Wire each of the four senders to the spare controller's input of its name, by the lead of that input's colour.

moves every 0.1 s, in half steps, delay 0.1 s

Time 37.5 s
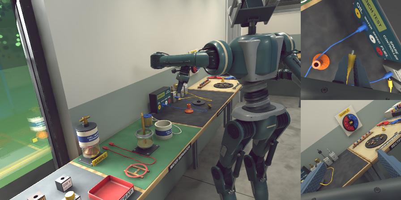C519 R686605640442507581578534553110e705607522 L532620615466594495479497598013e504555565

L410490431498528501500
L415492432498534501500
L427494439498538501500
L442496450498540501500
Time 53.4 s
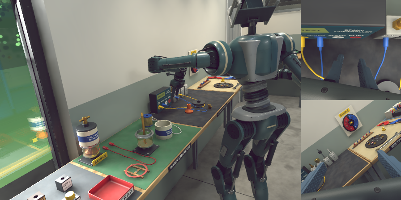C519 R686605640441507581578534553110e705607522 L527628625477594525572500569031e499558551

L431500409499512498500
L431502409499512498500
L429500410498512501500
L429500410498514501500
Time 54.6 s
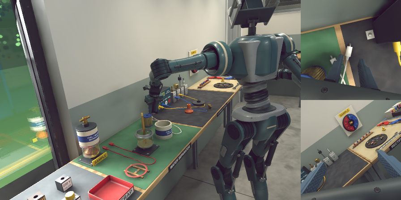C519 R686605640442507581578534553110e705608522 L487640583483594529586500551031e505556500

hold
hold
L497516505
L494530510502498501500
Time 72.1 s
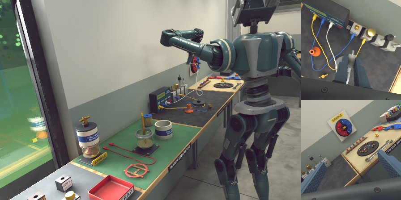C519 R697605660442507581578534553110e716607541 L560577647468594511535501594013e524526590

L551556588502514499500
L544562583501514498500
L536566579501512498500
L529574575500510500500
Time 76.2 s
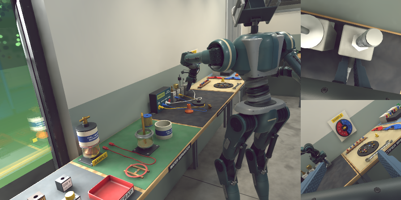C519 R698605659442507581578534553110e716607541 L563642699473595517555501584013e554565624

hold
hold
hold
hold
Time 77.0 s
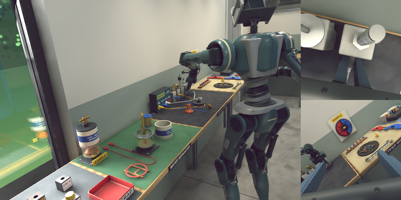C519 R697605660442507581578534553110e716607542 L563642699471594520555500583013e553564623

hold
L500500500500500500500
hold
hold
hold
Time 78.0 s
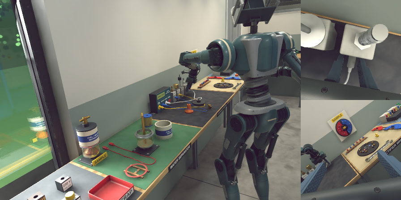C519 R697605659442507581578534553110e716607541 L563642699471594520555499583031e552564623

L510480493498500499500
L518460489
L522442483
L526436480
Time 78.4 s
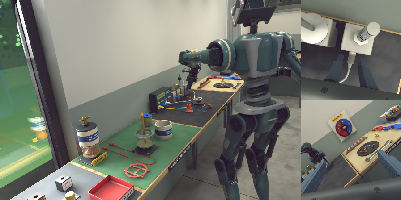C519 R697605660442507581578534553110e716607541 L565638698472594519555500583031e551562623

L528436480
L528446482
L523460485
L514478490
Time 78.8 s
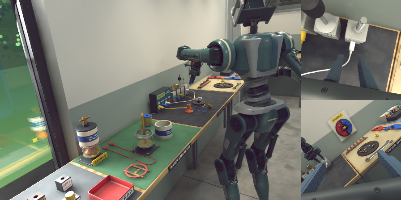C519 R697605659442507581578534553110e716607541 L571625694472594519555500583031e549554622

L507492494
hold
hold
hold
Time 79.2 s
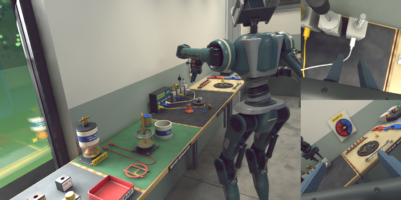C519 R697605660442507581578534553110e716607541 L573622692472594519555500583031e548552622

B499502500
L500500500 B496506500
B492511500
B488515500
B485520500
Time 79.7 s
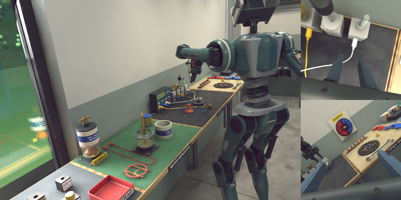C519 R696605658442507581578534553110e714607539 L571622690472594519555500583031e547552619

B482524501
B479529501
B476532501
B474534500
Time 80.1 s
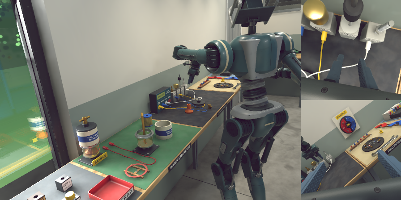C519 R689605647441507581578534553110e708607529 L565622680472594519555500583031e540552609

B473536500
B472538500
B471539501
B471539501
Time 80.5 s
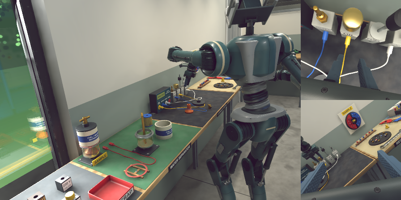C519 R679605632441507581578534553110e698607514 L554622664472594519555500583031e530552593

B471539501
B472537501
B473536501
B474534500
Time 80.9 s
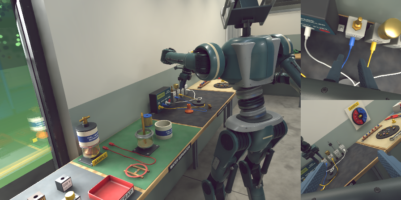C519 R668605615441507581577534554110e687607497 L543622647472594519555500584031e519552576

B477531500
B479527500
B482524501
B485520500
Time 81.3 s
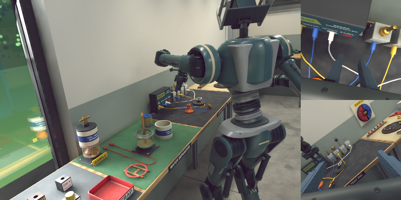C519 R659605601441507581577534554110e678607483 L534622633472594519555500584031e510552562

B489515500
B493510500
B496505501
hold
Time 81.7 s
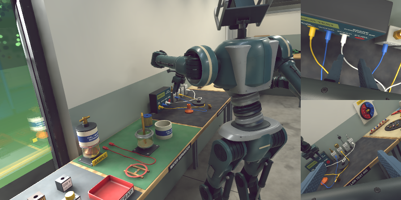C519 R654605594441507580577534554110e674607476 L530622626472594519555500584031e506552555

hold
L502498499
L504484493
L507466481
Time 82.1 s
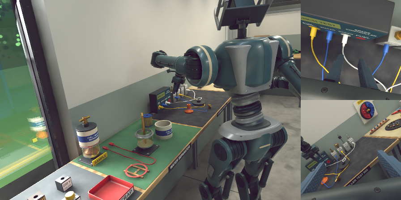C519 R654605593441507580577534554110e673607475 L529622625472594519555500584031e505552554

L506448463
L500442446
L476450428
L454468415
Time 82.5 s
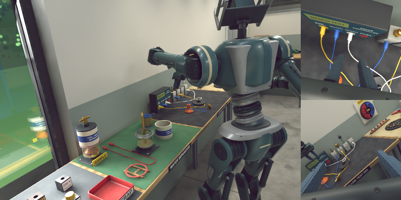C519 R654605593441507580577534554110e673607475 L530612618472594519555500584031e500545551

L438486411498502499500
L430496411
L428502412
L428502412
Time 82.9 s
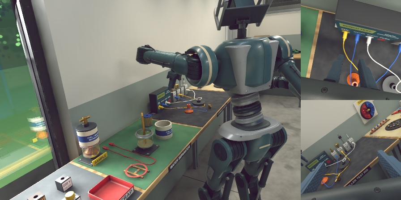C519 R654605593441507580577534554110e673607475 L519608601472594519556499583031e485542536

L430500411
L430500411
L430500413498502499500
L430500413e464510383
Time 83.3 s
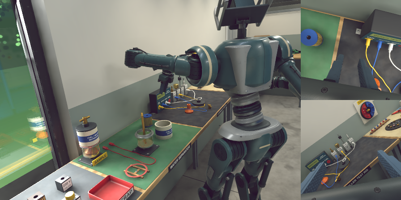C519 R654605593441507580577534554110e673607475 L505608582472594519556500583031e472543516

L430500413e473514381
L430500413e482522376
L430500413
L428500414
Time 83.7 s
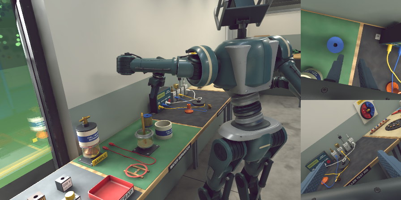C519 R654605593441507580577534554110e673607475 L492608566473595519557500582031e466546490

L430500413498502501500
L431500415
L431500415
L428500414499500498500
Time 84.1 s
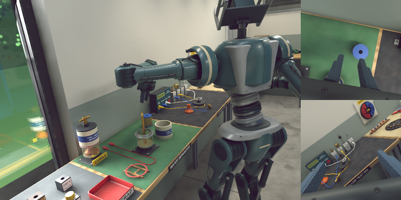C519 R654605593441507580577534554110e673607475 L476608546474595519558500582031e469554464

L428500414e552546405
L430500413498500501500e555546414
L430500413
L431502415498502501500
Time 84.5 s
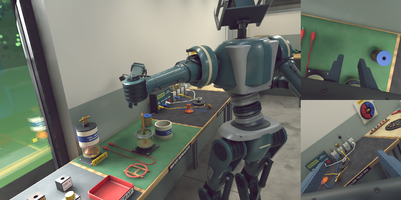C519 R654605593441507580577534554110e673607475 L461608528475595519558499582031e480564443

L431512417e549524451
L435526423
L442544433
L451558443e527508478
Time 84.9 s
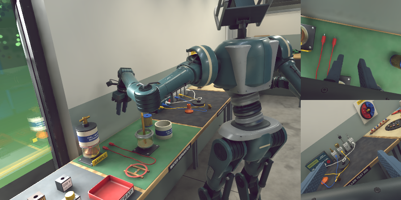C519 R654605593441507580577534554110e673607475 L447611510475595519559500581031e491569432

L461566457e519512486
L471566469500500500500e510508493
L480552481e505506496
L489536489
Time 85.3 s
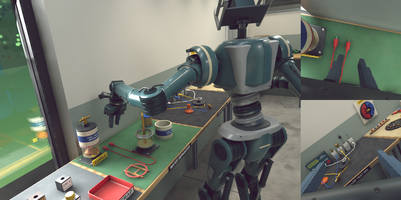C519 R654605593441507580577534554110e673607475 L439624500475595518559500581031e495571428

L496518495
L499506498
hold
hold
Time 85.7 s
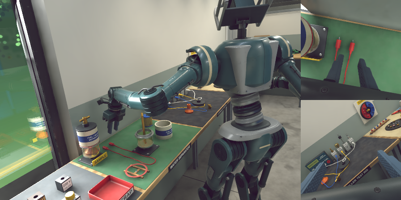C519 R654605593441507580577534554110e674607475 L437629499475595518559500581031e495571428

L495516504
L492534508
L487548512
L487552512
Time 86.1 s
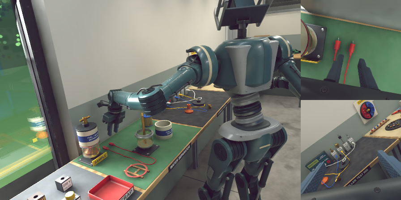C519 R654605593441507580577534554110e674607475 L436633500475595518559500581031e494571429

L487554512500500500500e473484522
L487552512e468474526
L488548510e466468528
L490540509e469474529
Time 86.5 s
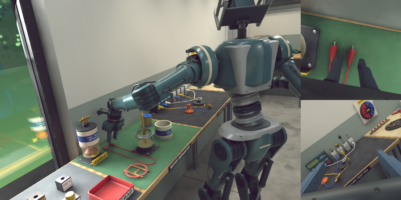C519 R654605593441507580577534554110e673607475 L433644502475595518558500581031e488567434

L493530506e477480523
L495520504e483488519
L498512501
hold
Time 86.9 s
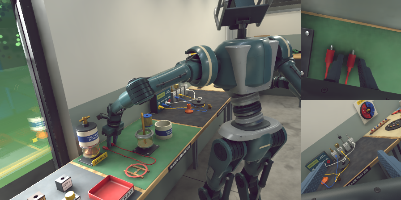C519 R654605593441507580577534554110e673607475 L432650503475595518559500581031e483563439

hold
L500500500499500498468
hold
hold
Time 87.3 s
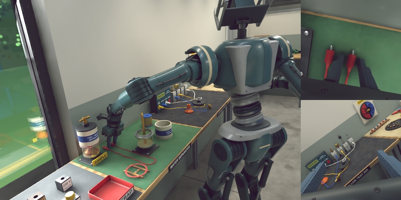C519 R654605593441507580577534554110e673607475 L432650503475595518558500581026e483563439

hold
hold
hold
L501496502
L506484513
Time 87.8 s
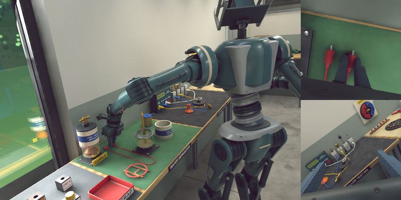C519 R654605593441507580577534554110e674607475 L432650503475595518558500581013e483563439

L509470526e493484506
L519452545
L529442558
L544440571
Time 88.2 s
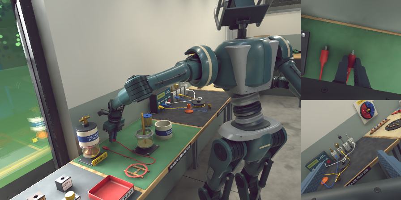C519 R654605593441507580577534554110e673607475 L434645508475595518558500581013e482560440

L558446575500498500500
L570460580
L578472580
L583482577
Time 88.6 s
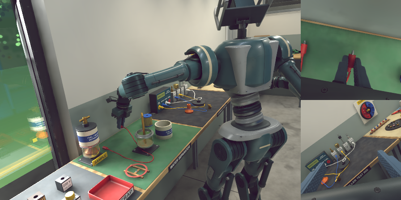C519 R654605593441507580577534554110e673607475 L445633524475595518558500582013e478559446

L585484576
L587486575
L585486576500498500500
L585484576
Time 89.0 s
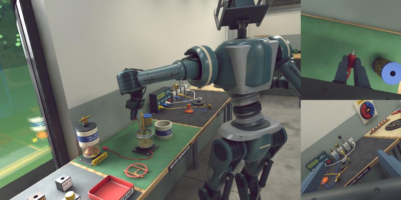C519 R654605593441507580577534554110e673607475 L462630540475595517558500582013e471557459

Re501500502 L585484576e477478606
L585484576
L583484577
L587486575
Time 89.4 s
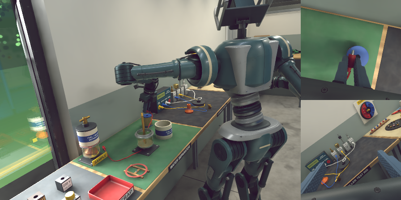C519 R654605593441507580577534554110e673607475 L480626556474595517557500582013e466553481

L585486576
L585484576e525482620
L585484576502498499500e534482617
L585484576502498499500e541486609
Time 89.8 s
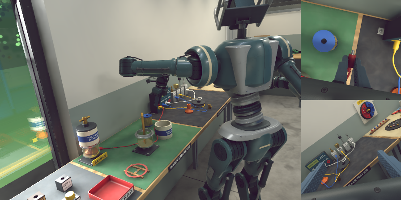C519 R654605593441507580577534554110e673607475 L498623572475595517557501582013e469549506

L585486576e550492606
L585486576e559494602
L586484578
L584486578
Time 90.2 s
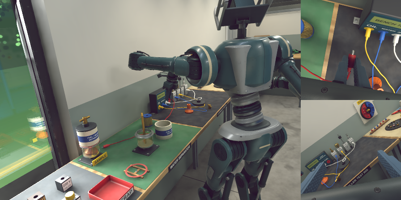C519 R654605593441507580577534554110e673607475 L516620589475595517556500583013e479547529

L578492580
L569504585500500500500
L556516588
L535534588502498499500
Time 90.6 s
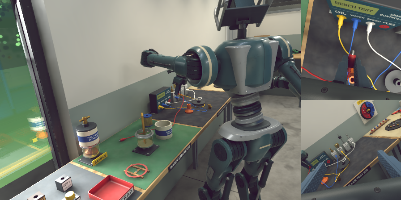C519 R654605593441507580577534554110e674607475 L532619606475595517556501583013e494548546

L513550586
L490562577
L473566568
L462566556
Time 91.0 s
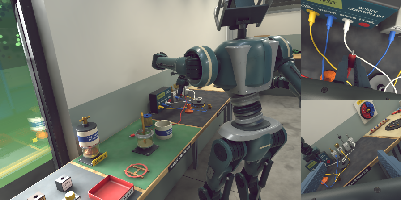C519 R654605593441507580577534554110e674607475 L536628623475595516555500584013e508556556

L460562544
L465548532
L475532521
L487516512
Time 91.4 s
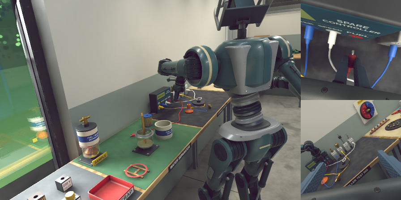C519 R654605593441507580577534554110e674607475 L529640632475595517555500584013e515565558

hold
L498500501
hold
hold
hold
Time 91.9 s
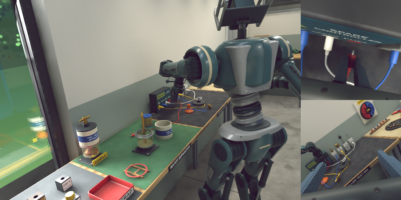C519 R654605593441507580577534554110e674607475 L528642634474595517555500583013e516567558

L496500501
L493500504
L489500505
L491500505500498500500
L491502505
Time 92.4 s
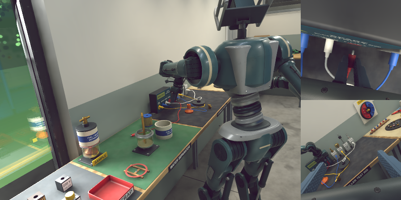C519 R654605593441507580577534554110e674607475 L526642635474595517555500583013e516567558

L491502505
L489500505
L490500507
L491500507
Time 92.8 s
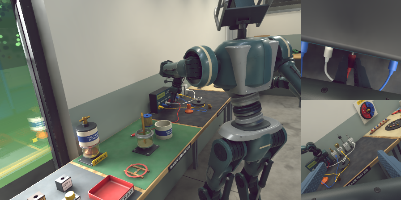C519 R654605593441507580577534554110e674607475 L524642635474595517555500584013e516567558

L490502507
L486502508
L484502511501500502500
L480502512
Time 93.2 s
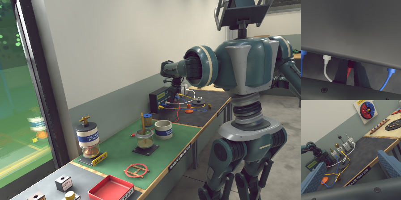C519 R654605593441507580577534554110e674607475 L523642636475595516555500584013e517568559

L479502514
L475502515
L472502518
L468502519
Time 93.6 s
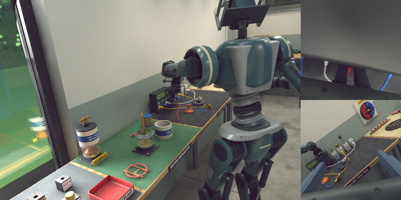C519 R654605593441507580577534554110e674607475 L523642636475596515555501584013e519568559

L497504503500500500500
L500502500499500498500
hold
hold
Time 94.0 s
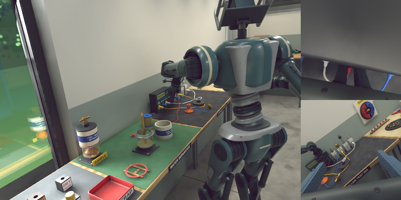C519 R654605593441507580577534554110e674607475 L522642637474595516554501584013e518568559

hold
hold
L501502496502500499500
L505502495
